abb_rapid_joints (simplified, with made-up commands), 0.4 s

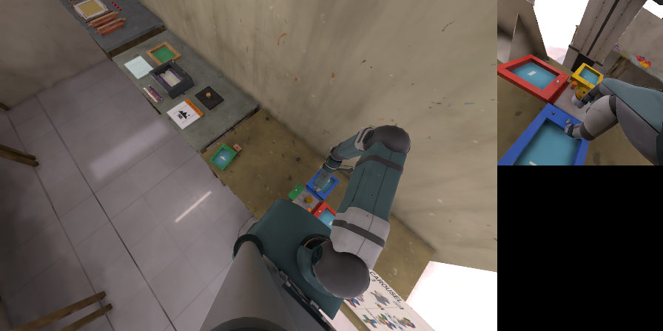R joints -13 76 86 56 -158, 415 57 977, 0 -24 -97, -100 8 -2, 26, tips 15 18 124, 15 75 125, 6 43 74. Torso joints 973. Base. Camera -18 210 1899, 27 24 -93, 66 -75 0
MoveAbsJ [-13.4,75.7,86.4,55.8,-157.5], v10, fine, tool0;
g_MoveTo 25.5;
Set_thumb [15.2,18.4,124.5];
Set_index [15.4,74.7,125.5];
Set_middle [6.2,43.2,74.1];
Set_torso [973.3];
Set_base [0.0,0.0,0.0];

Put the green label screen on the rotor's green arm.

MoveAbsJ [-13.3,76.5,86.0,55.5,-157.6], v20, fine, tool0;
Set_thumb [15.0,18.6,124.5];
Set_index [15.3,74.5,125.5];
Set_middle [6.2,43.1,74.2];
Set_torso [985.1];
